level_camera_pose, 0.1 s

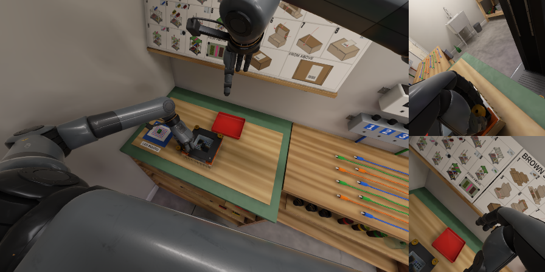R 77 260 377, 0 100 0, 27 0 96, 96, tips 17 -13 122, 29 106 123, 6 107 125, -18 107 121. L -94 612 350, 0 100 -1, -80 0 60, 19, tips 16 -28 123, 25 -63 124, 6 -64 124, -13 -40 62. Base. Head 16 56. Camera 713, 0 83 56, 100 0 0
R519565344500600500527500596096t500500500i500500500m500500500r500500500 L477653338500600499420500560019t500500500i500500500m500500500r500500500 B500500500 E500500

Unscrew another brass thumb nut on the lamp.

R520565344500600500527500596096 L478653337500600499402500518004t503483495i500506498m500506497r500500497
